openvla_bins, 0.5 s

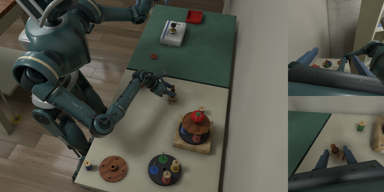R 139 -28 1396, 74 27 61, 25 73 -63, 46. L 32 -374 1130, -17 79 -59, -96 1 29, 110. Base. Camera 1947, 0 -65 -76

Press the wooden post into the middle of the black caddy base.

131 130 132 128 128 128 14 128 128 128 128 128 128 255 128 128 128
